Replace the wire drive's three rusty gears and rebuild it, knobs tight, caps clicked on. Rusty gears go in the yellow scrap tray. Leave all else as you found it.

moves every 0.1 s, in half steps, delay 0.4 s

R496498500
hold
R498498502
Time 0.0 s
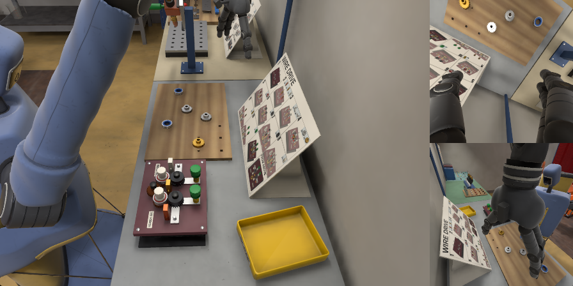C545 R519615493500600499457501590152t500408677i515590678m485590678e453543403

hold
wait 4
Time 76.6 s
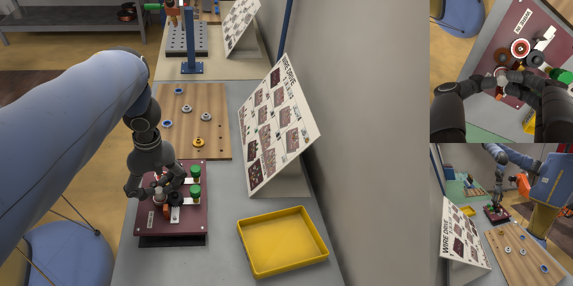C545 R462654361500600500581500559014t500481658i515517659m485517660e451535260

R498498502500408500500t500506497i500495498m500495497
R498498502500406500500e498498496
R498498502500408500500t500507497i500494497m500494497
R498498502500408500500e498496498
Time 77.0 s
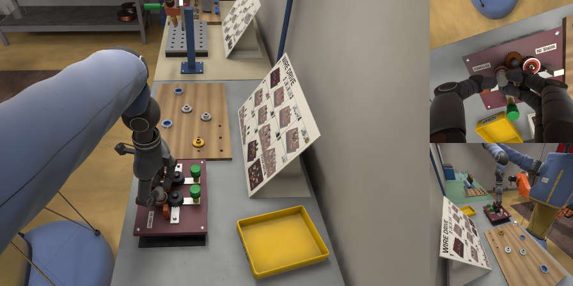C545 R462654361500600500522500597013t500481658i515517660m485517660e450533260

R498498502500408500500t500508496i500493497m500493497
R496498502500408500500e498498496
R496498502500406500500t500509496m500492496
R496500502500406498500e498496496
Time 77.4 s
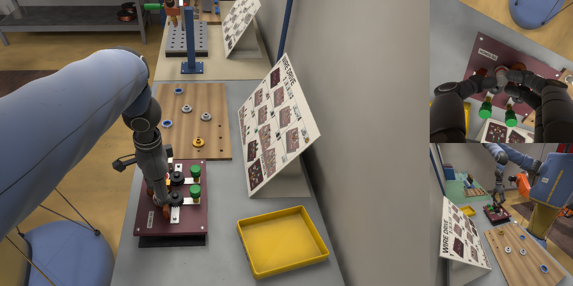C545 R463654361500600500453500588013t500481658i515517660m485516660e450532261

R496500502502408500500t500510495i500492496
R496500502500408500500e500502496
R496500502500408500500e498496498
R496500502500408500500
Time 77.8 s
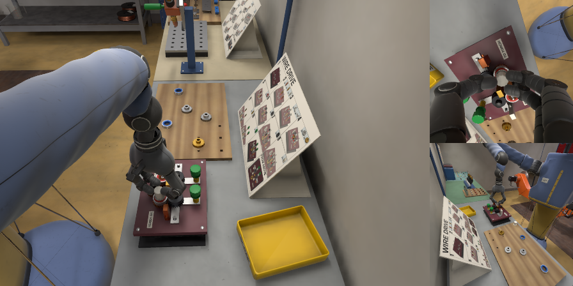C545 R463654362500600500407500536013t500481658i515517660m485516660e450530262

R496500500500408500500e498498496
R496500500502408500500i500491496m500491495
R496500502502406500500e498498496
R496500500500408500500
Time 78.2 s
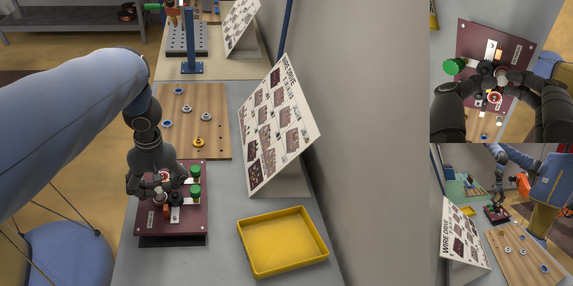C545 R463654362500600500406500467013t500481658i515517660m485516660e449529262

R496500502500408498500
R496498502500408500500e498498498
R496498500500408500500
R496500500500406500500e498496498
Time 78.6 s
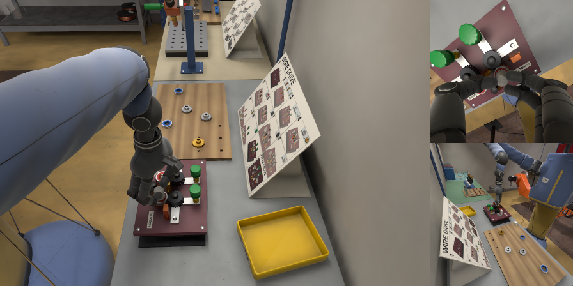C545 R463654362499600501450500413013t500481658i515517660m485516660e449527263

R496500500502406500500
R496500500502408500500e496496496
R496500500500408500500t500508496i500493497m500493496
R496500500500408500500t500503499i500497499m500497499
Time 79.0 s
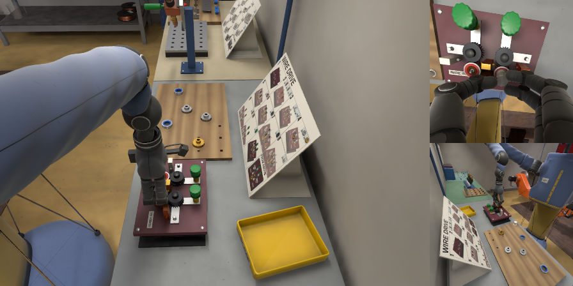C545 R462654362500600500519500402013t500481658i515517660m485516660e449526264

R496500500500408500500t500499500i500501500m500501500e498498498
R496500500500432500500t500498500i500502500m500502500
R496500500500470500500t500496500i500504500m500504500
R498498502t500495500i500504500m500504500
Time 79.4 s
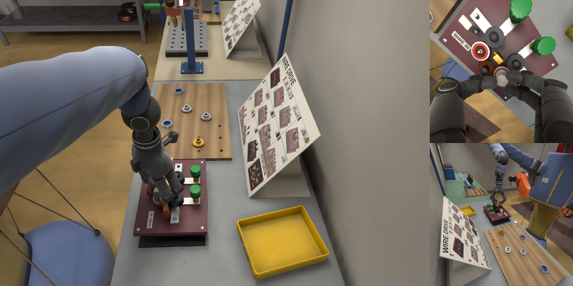C545 R462654362500600500579500438013t500481658i515517660m485516660e448523264

Rt500497500m500504500
Ri500502500
R498496500500526500500
R498496502500566500500e499508494
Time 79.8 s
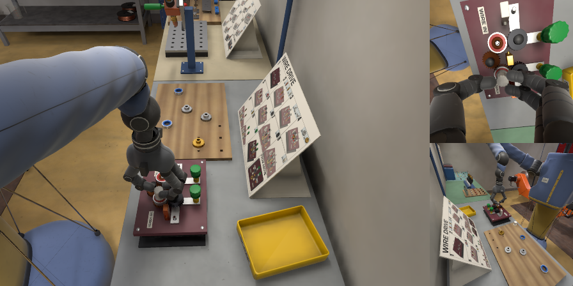C545 R462654362500600500598500483017t500479658i515519660m485518660e448523265

R498498502500590500500
R498498502498596500500
R498498502498596500500e503512494
R498498504500594500500
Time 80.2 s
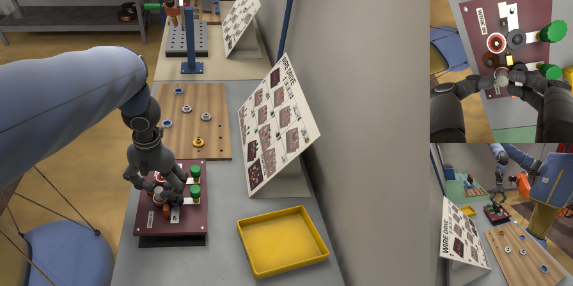C545 R462654362500600500597500475024t500476658i515522660m485522660e448523264

R498498502500596500500e499508492
R498498500500596500500
R500496502500596498500
R498498502498594500500e503514494
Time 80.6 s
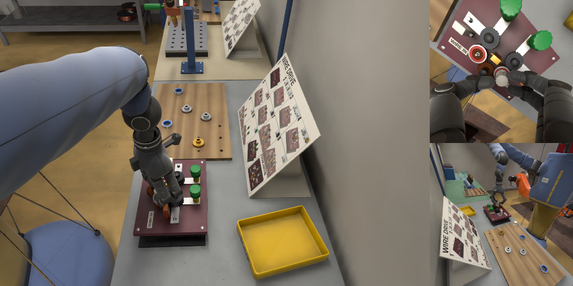C545 R462654362499600500557500418024t500476658i515522660m485522660e448525264

R498498500498594500500
R498498500500596500500e499510494
R498498500500596500500
R498496502500596500500e499508494
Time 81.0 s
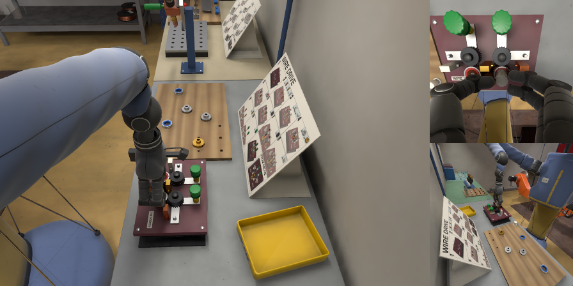C545 R462654362500600501487501401024t500476658i515522660m485522660e449527263

R498498502498596500500
R498498500498594500500
R498498500500592500500e499512490
R498496498500590498500
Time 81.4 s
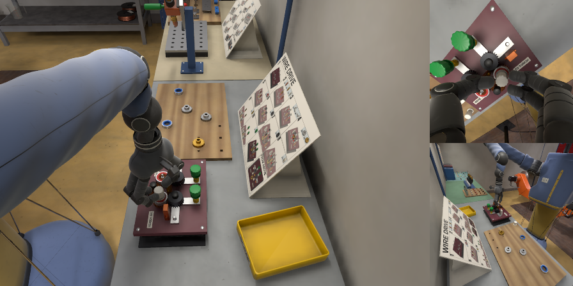C545 R463654362500600501424500435024t500476658i515522660m485522660e449528262

R498496500498590500500
R496498500500590500500e500510496
R496498502500590500500
R496498500500592500500t500506500i500495500m500495500e499510494
